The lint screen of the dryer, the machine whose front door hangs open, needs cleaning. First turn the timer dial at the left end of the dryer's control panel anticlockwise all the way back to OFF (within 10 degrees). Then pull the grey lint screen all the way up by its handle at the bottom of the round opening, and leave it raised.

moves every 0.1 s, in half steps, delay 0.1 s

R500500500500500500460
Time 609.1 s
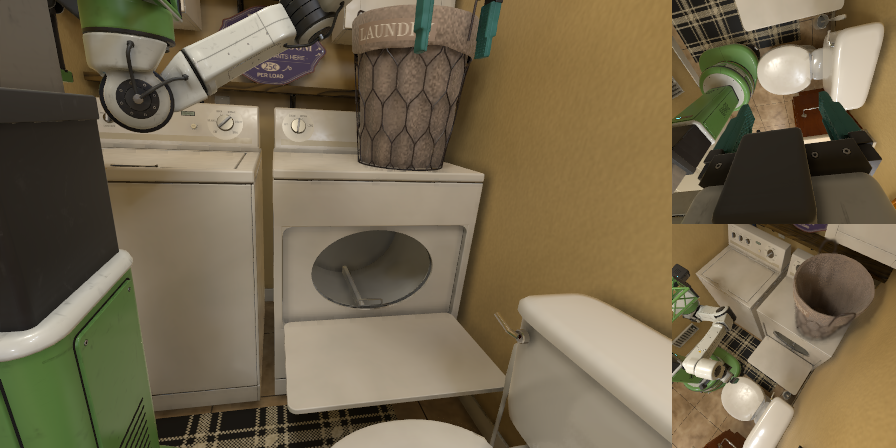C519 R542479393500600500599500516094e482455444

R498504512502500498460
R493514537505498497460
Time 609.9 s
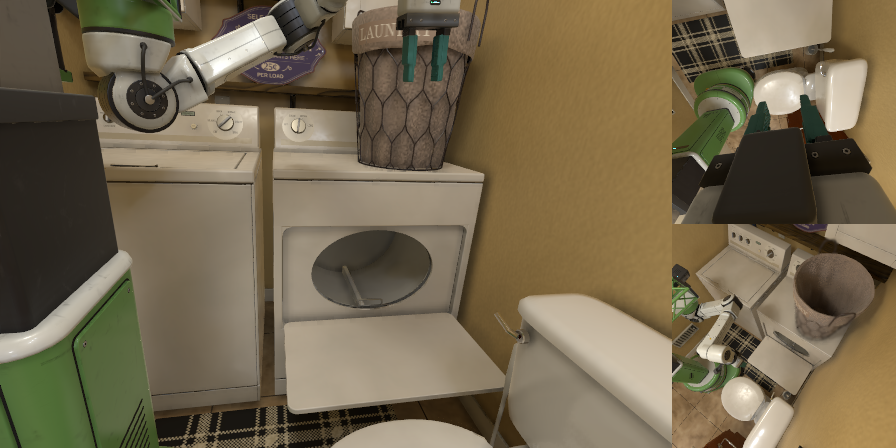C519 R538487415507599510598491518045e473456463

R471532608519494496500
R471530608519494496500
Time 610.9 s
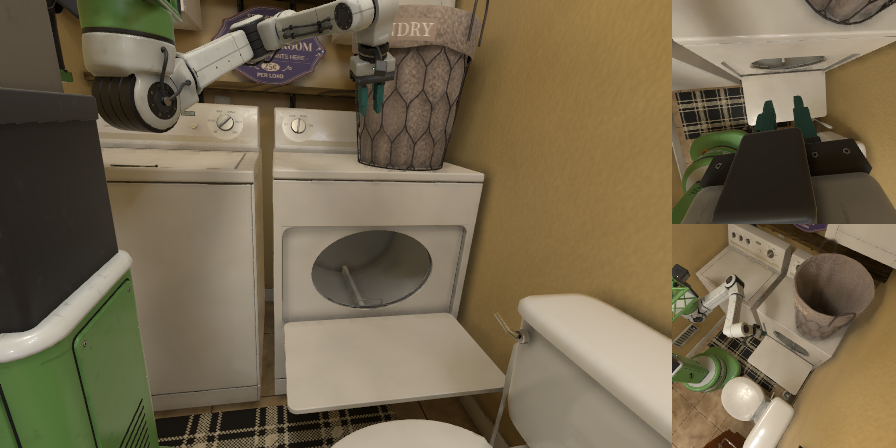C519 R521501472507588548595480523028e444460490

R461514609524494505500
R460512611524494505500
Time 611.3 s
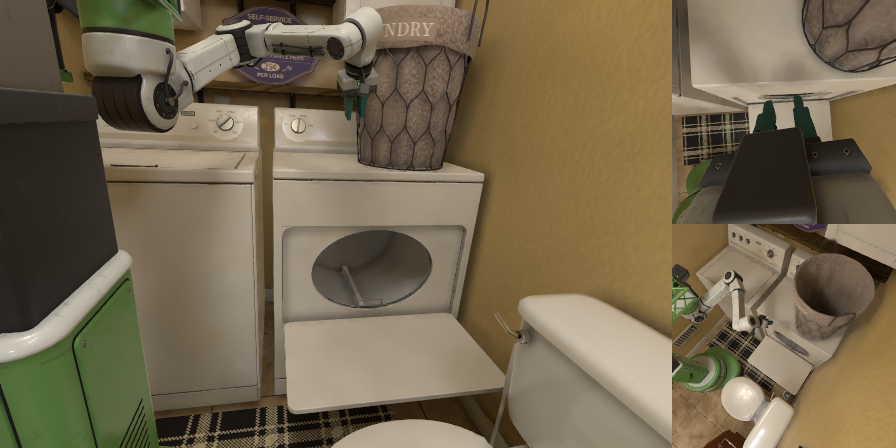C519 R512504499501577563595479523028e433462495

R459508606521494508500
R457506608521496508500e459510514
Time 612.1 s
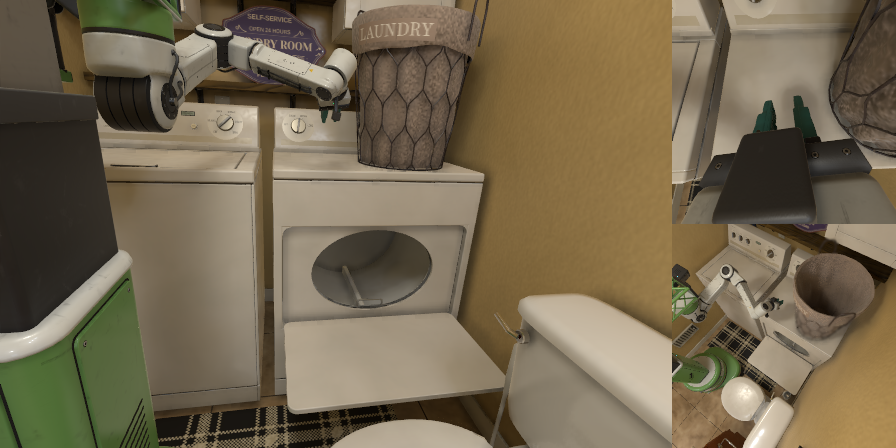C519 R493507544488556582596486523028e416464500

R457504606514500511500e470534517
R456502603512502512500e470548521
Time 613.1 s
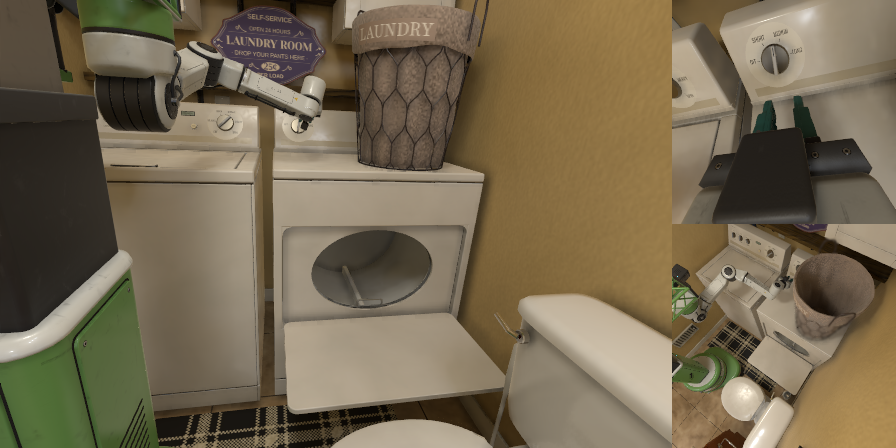C519 R470510599484540590599506515028e405475504

R473502568498508508500
R480502551499508506500
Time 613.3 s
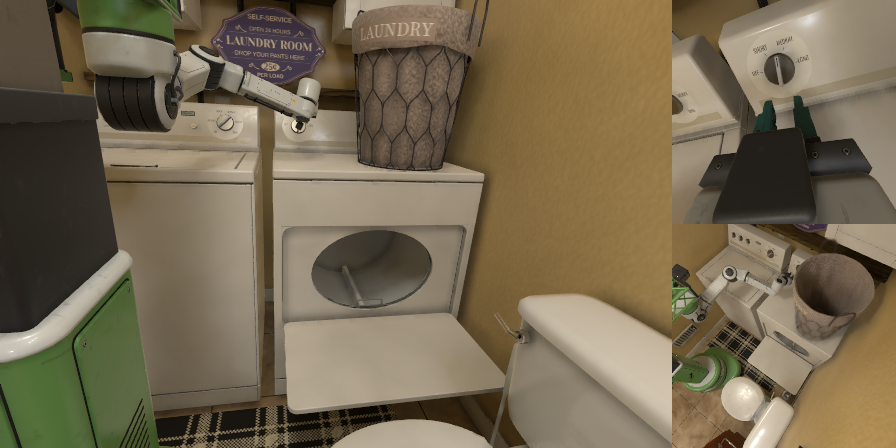C519 R466510607484540590599510513028e406477505

R488502532
R497502514500502502500
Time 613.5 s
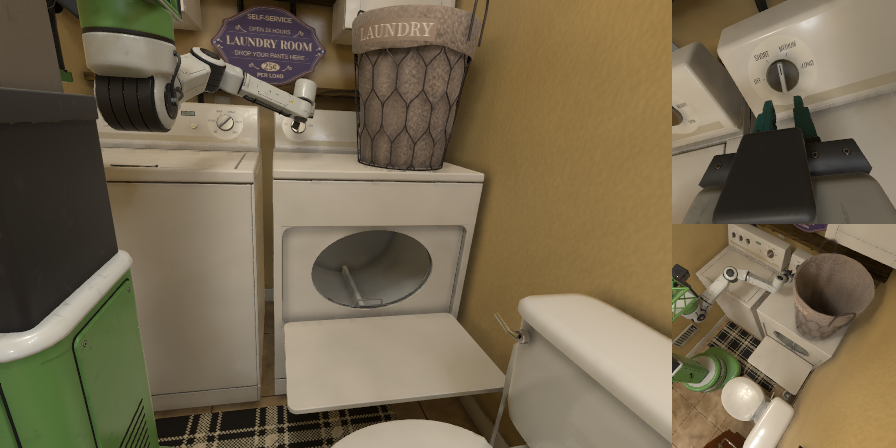C519 R464510612486540590599512510028e406478505

hold
hold
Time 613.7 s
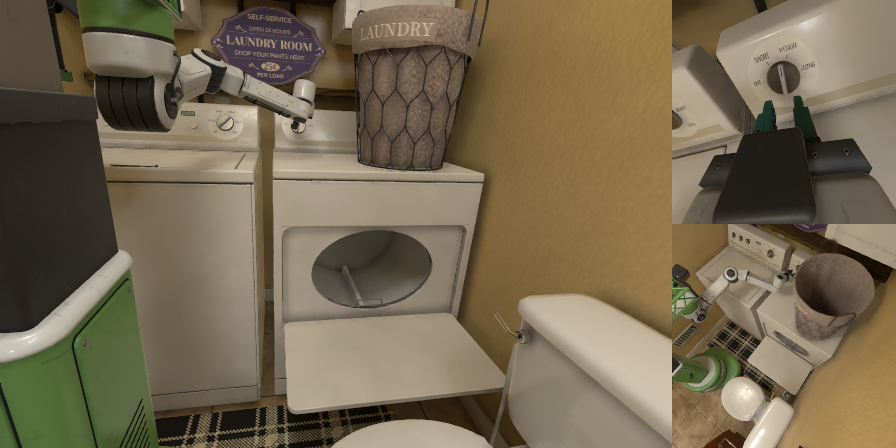C519 R464511613486540590599513510028e407479506

hold
R499504516
R495510536500500498500
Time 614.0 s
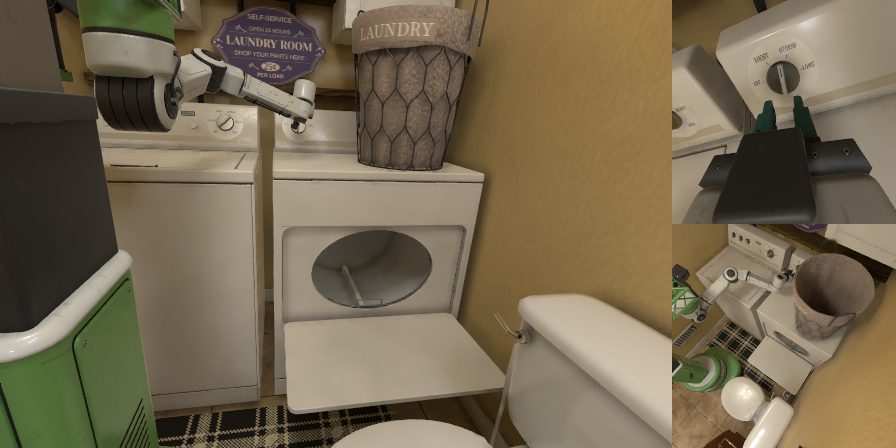C519 R464511613486540590599513510028e407479506

R493518558
R491520568500500498500
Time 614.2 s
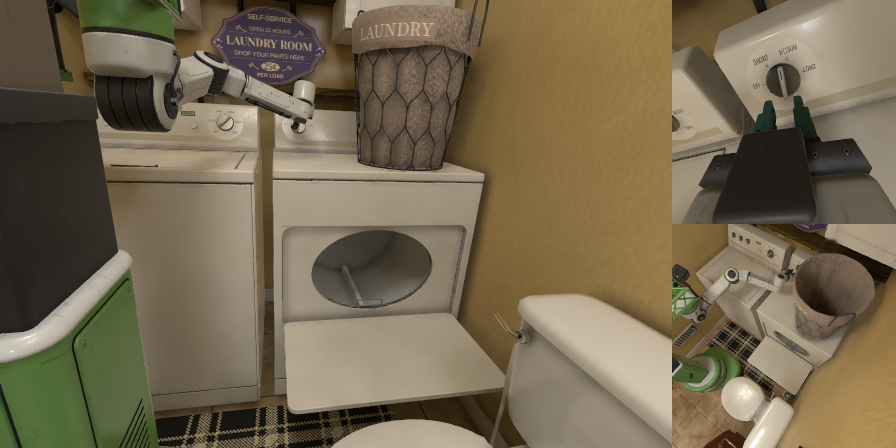C519 R463512617486540590599512510028e409481506

R493522560
R494518544500500500500
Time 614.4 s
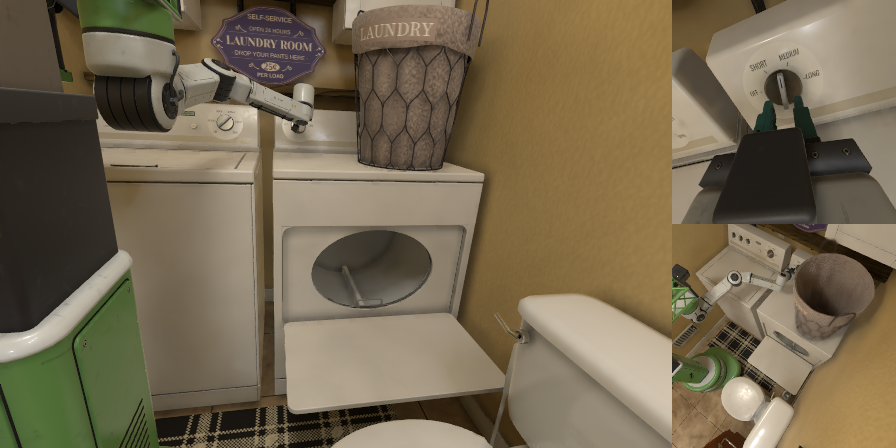C519 R462514624486541590599512510028e414486507

R497510528
R497506518
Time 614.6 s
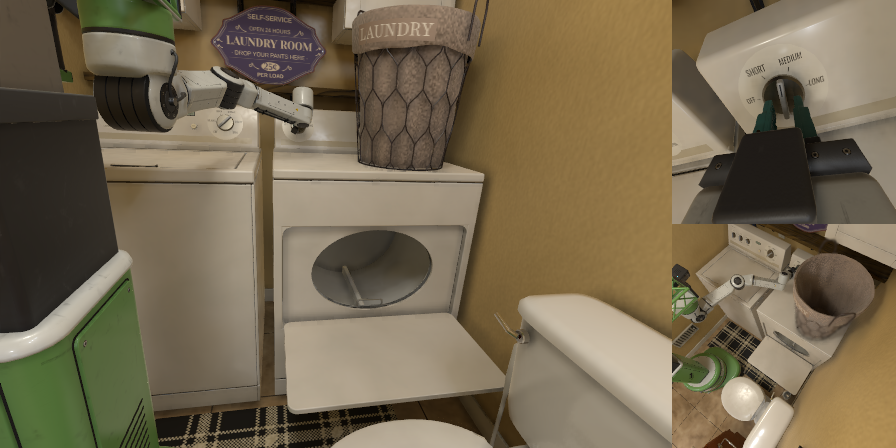C519 R462516629486541590599512510028e420490507

R498502510
hold
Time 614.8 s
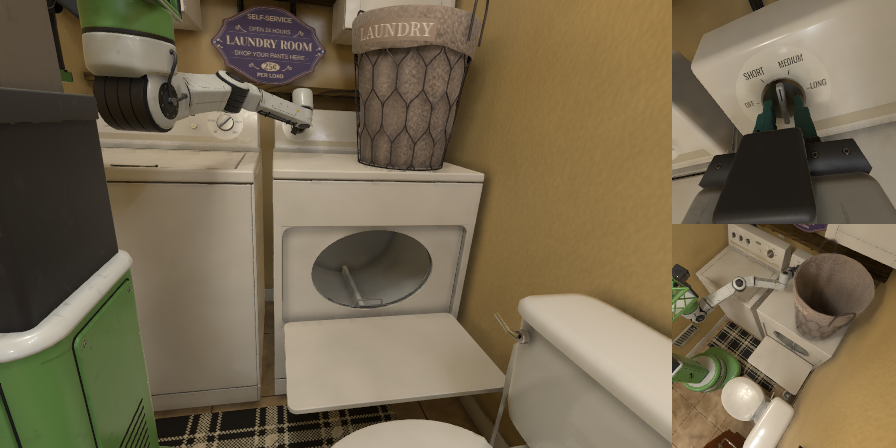C519 R461517631486541590599512510028e422492507

hold
hold
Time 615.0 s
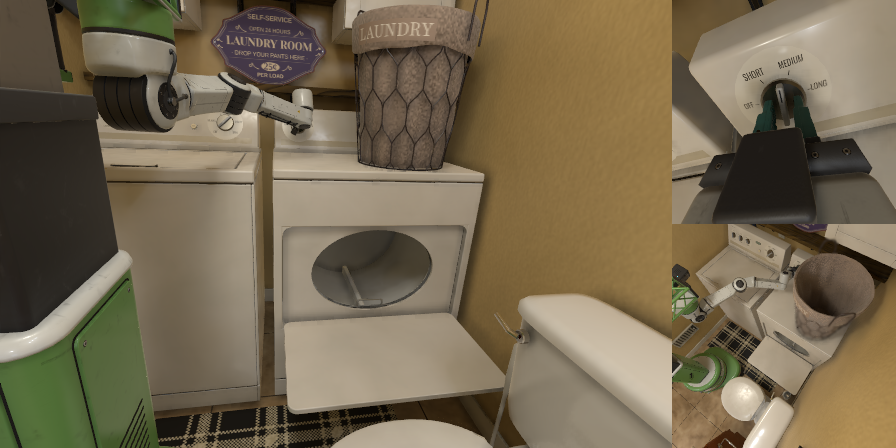C519 R461517631486541590599512510028e423493506

R500500500500500500472
hold
hold
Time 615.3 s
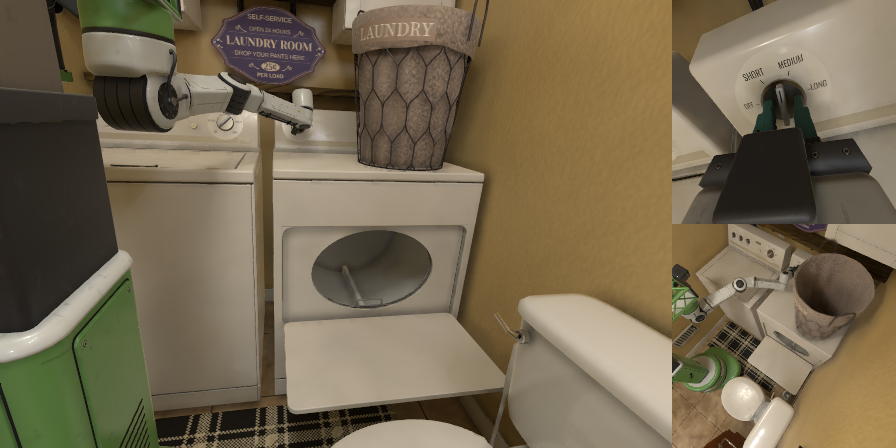C519 R461517631486541590599512510028e423493506

hold
hold
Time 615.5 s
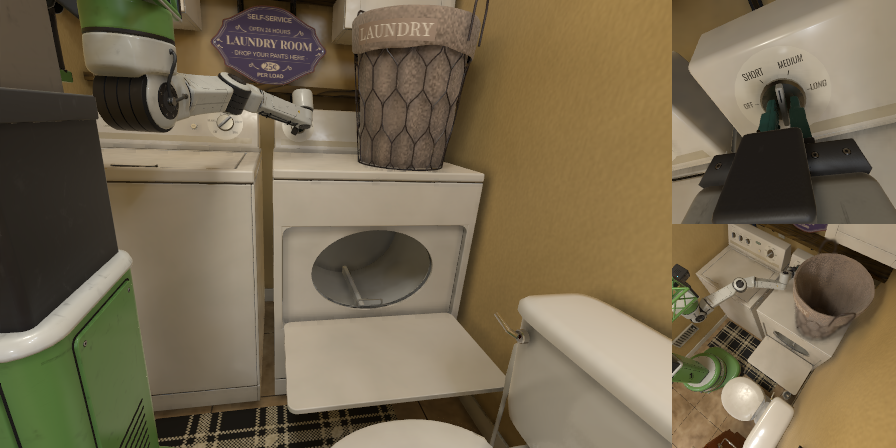C519 R461517631486541590599512510015e423493506

hold
hold
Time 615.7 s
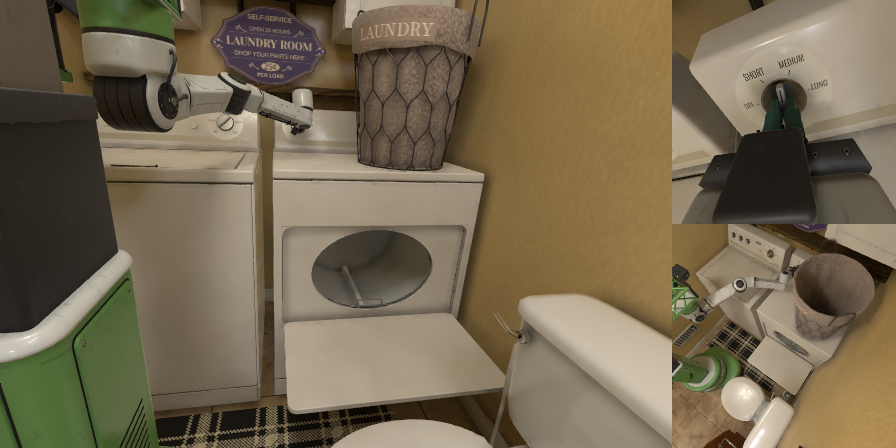C519 R461517631486541590599512510009e423493506

hold
R500498500501498496500
R500498500504492480500
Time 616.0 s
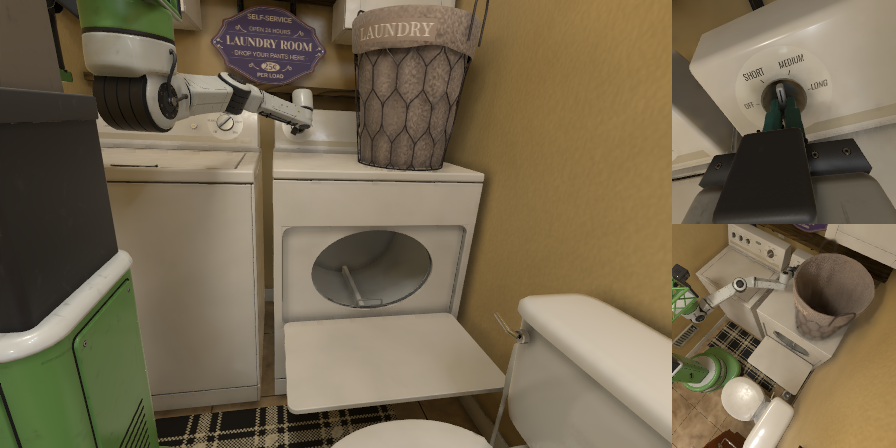C519 R461517631486541590599512510009e423493506

R500498500506482460500
R500498498509474441500
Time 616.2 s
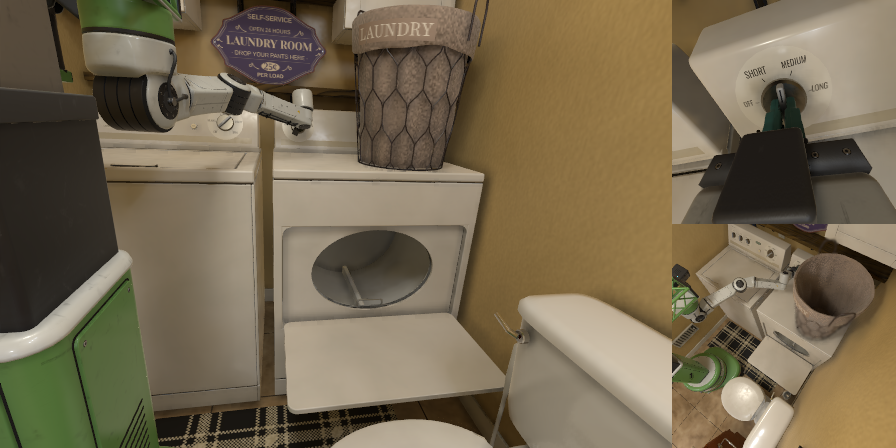C519 R461517631486541590599502515009e423493506

R500498498512468427500
R500498498511464421500
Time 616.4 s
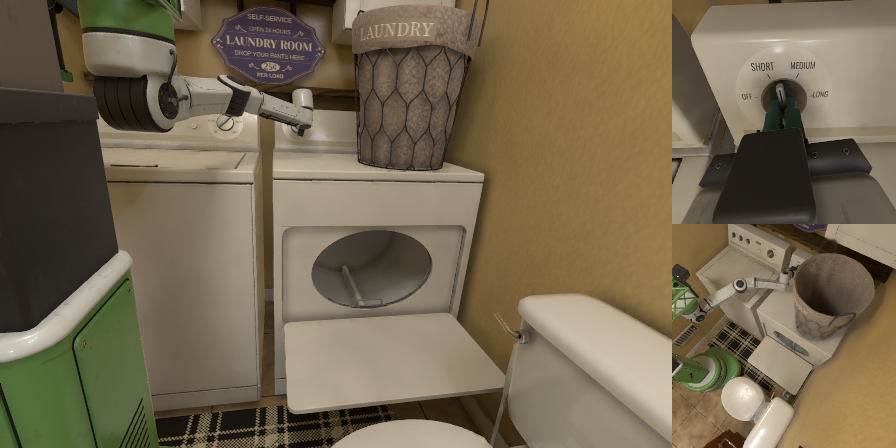C519 R461517631486541590595479524009e423494507

R500498498512464419500
R500500498512464419500
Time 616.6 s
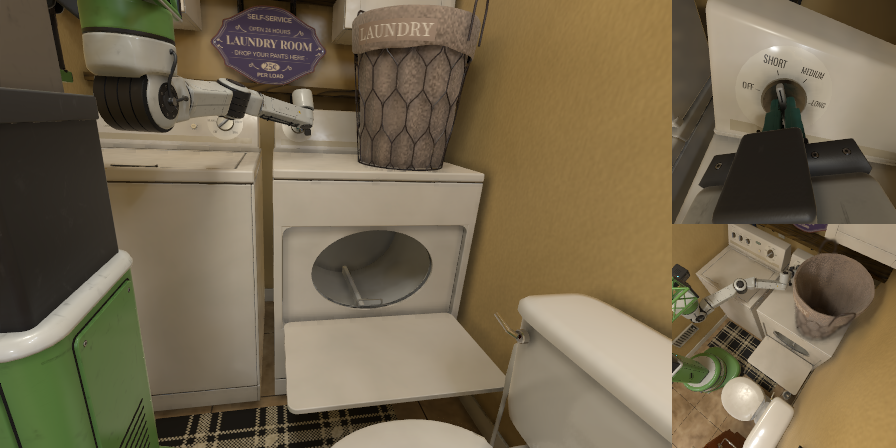C519 R461517631486541590581452534009e423496507

R500500498511464421500
R498500498510466425500
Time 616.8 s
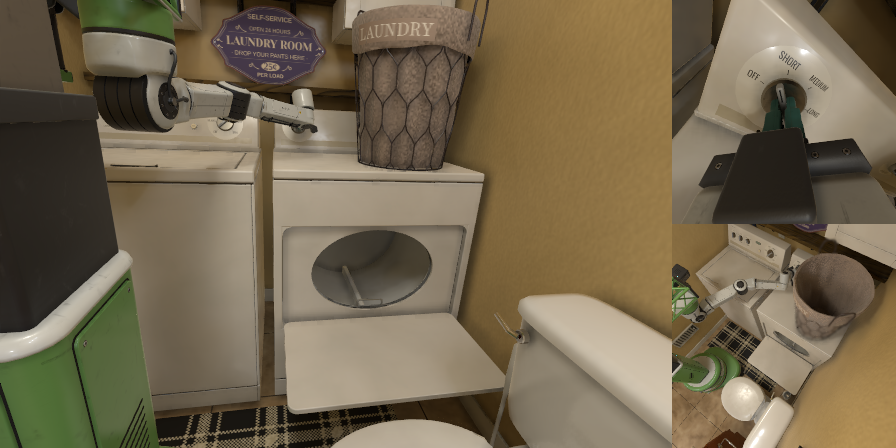C519 R461517632486540590558429541009e424498507

R498500498509472434500
R498500498508478449500
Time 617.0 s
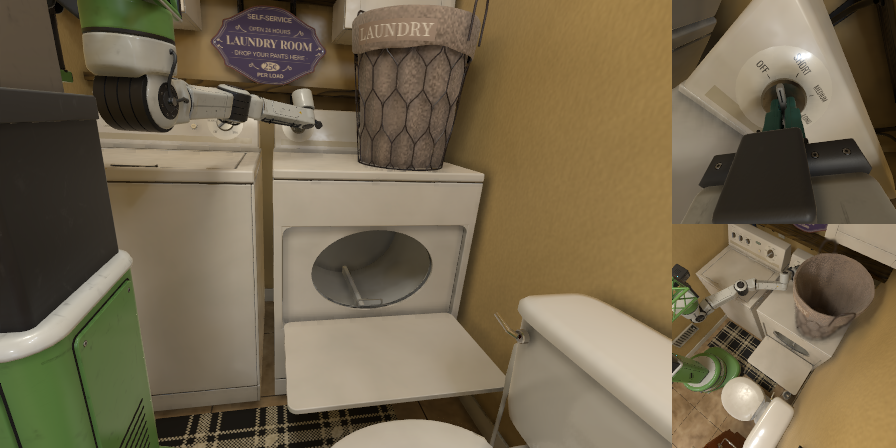C519 R462517632486540590532416543009e424500507

R498500500505484464500
R498500500502490478500
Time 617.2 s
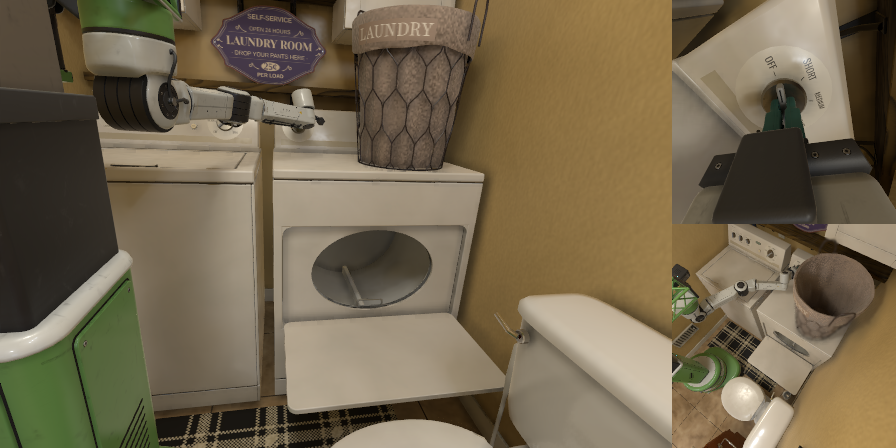C519 R462517632486540590515411542009e424501507

hold
hold
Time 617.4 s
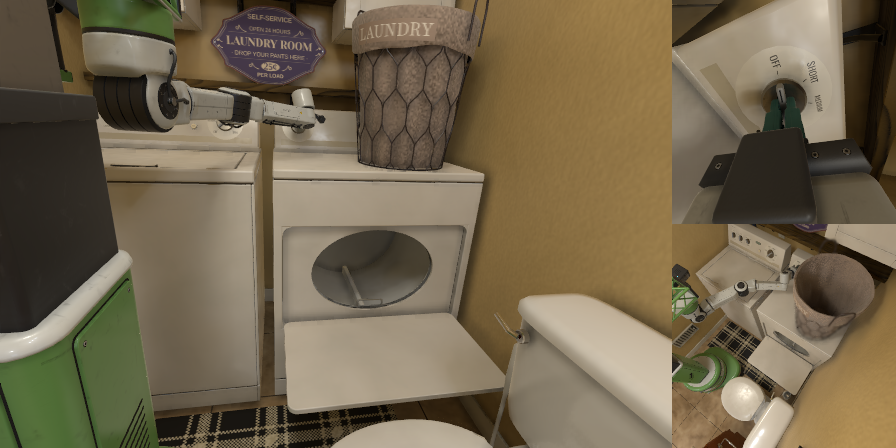C519 R462517632486540590508409542009e425501506

R500500500500500500500
hold
hold
hold
R500500500500500500519
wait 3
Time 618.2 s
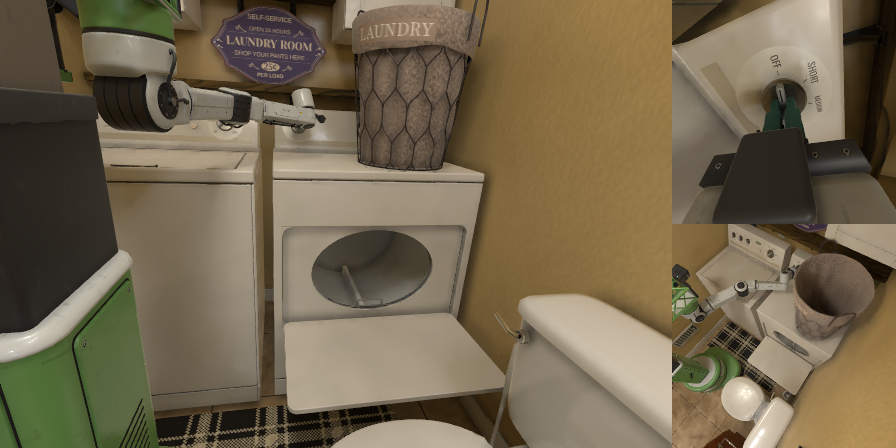C519 R462517632486540590507409542009e425501506

hold
hold
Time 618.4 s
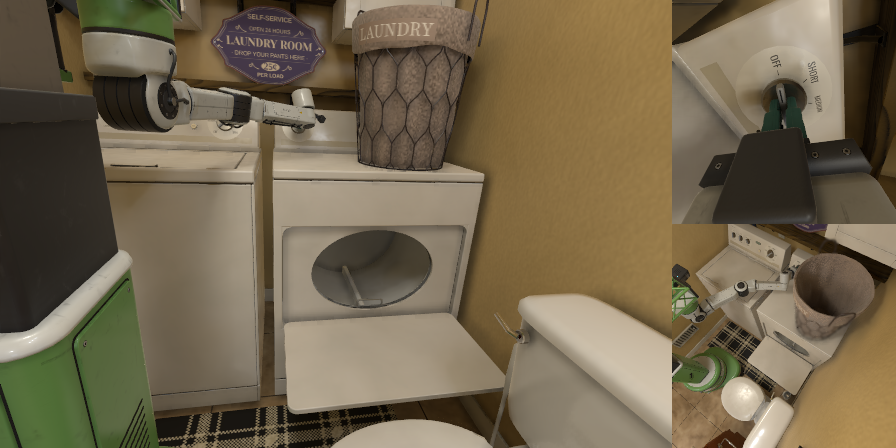C519 R462517632486540590507409542016e425501506

hold
hold
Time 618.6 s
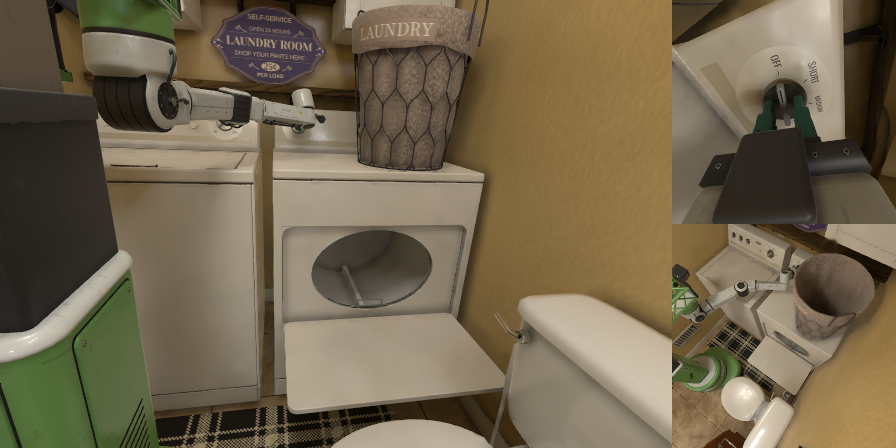C519 R462517632486540590507409542028e425501506

hold
R500496490
R502490478
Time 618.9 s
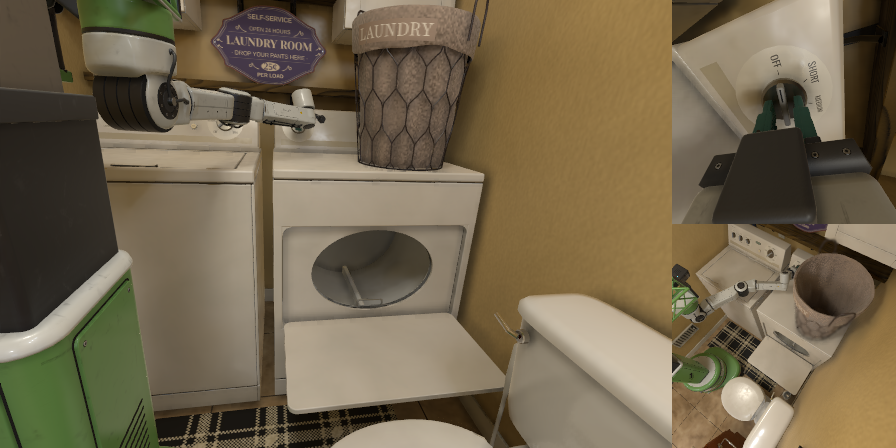C519 R462517632486540590507409542028e425501506

R504484460
R511482445498502502500
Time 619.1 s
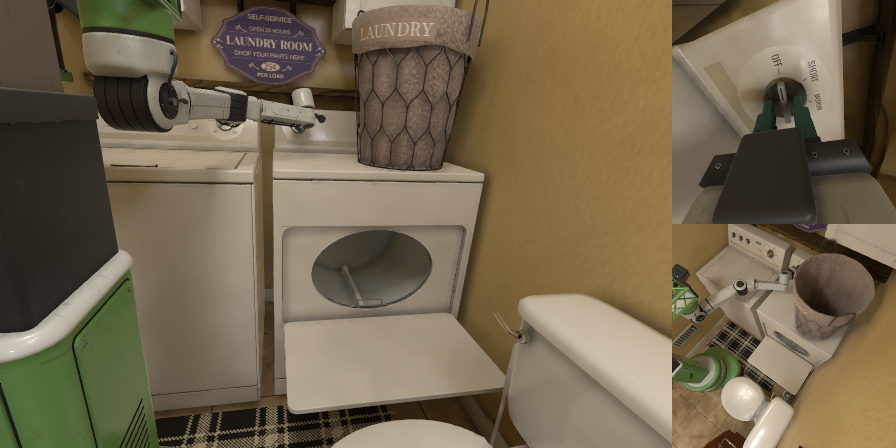C519 R462516630486540590507409542028e421501507

R516480428499508506500
R523478413497516514500
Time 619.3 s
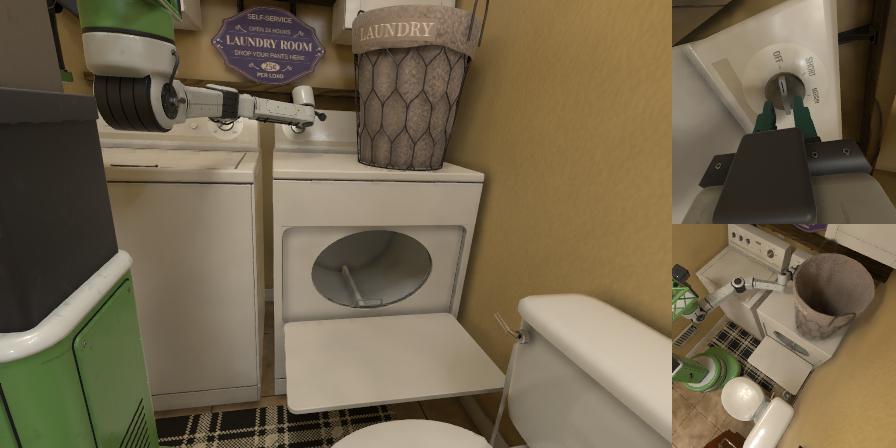C519 R463514624486541590508410542028e414499508

R527480401497528524500
R530484398498538532500
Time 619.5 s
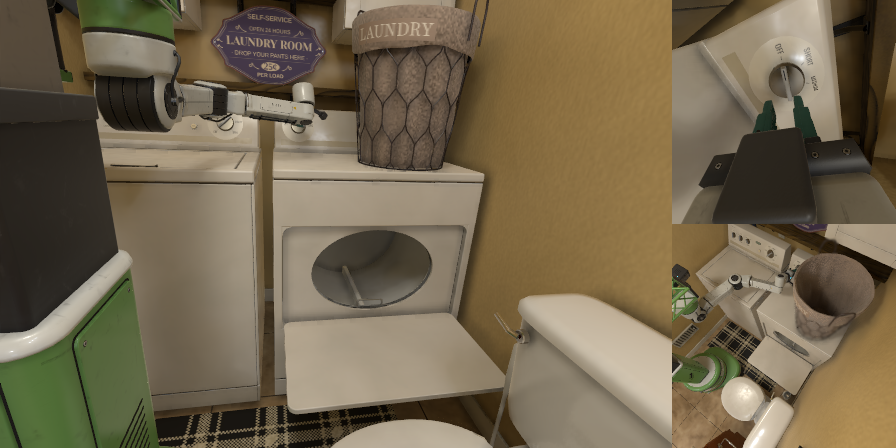C519 R465512615489540591514410542028e406497508

R531490400497542538500
R535494405496542542500
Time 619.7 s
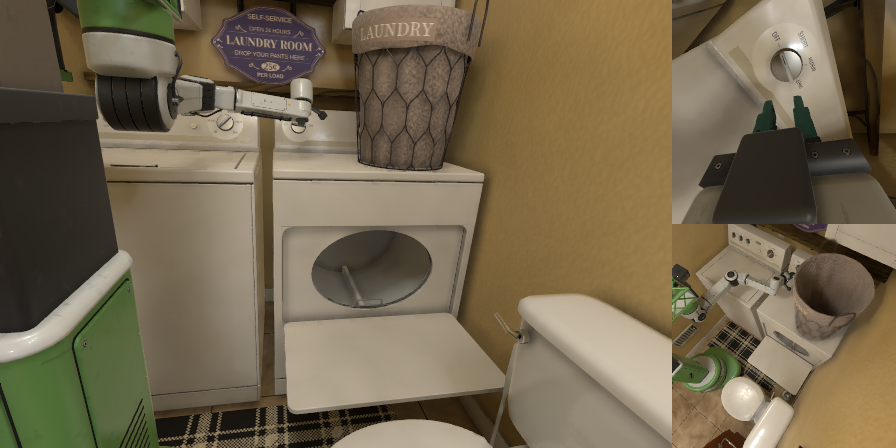C519 R468510604497540592529413539028e397494507

R537500405498540542500
R537502403498540542500
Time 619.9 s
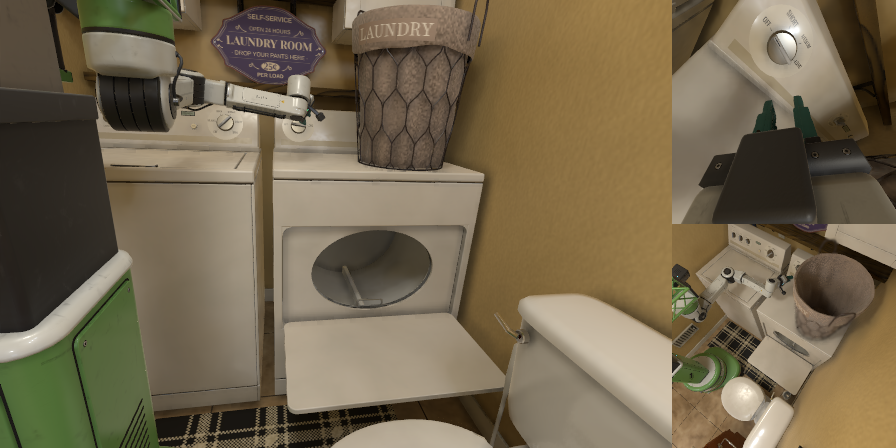C519 R472509594505541591547419534028e391489506

R540506400498540542500
R543508394500538541500
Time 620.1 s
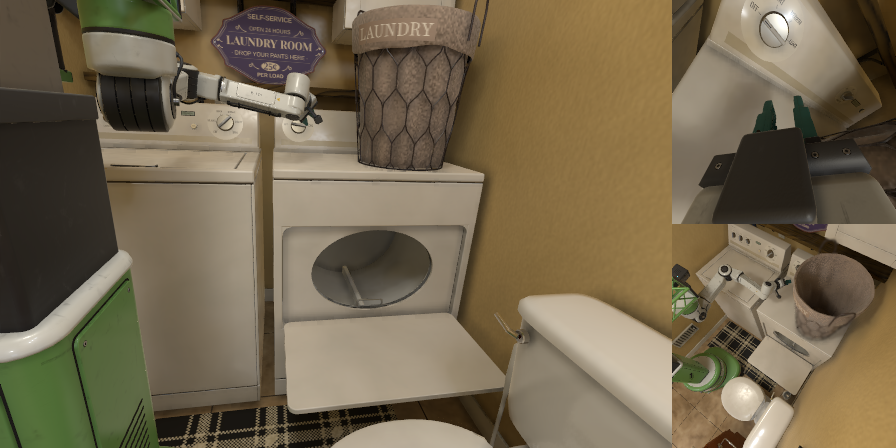C519 R475509584512542590563427526028e388484505

R545512393501534539500
R549514391501532539500
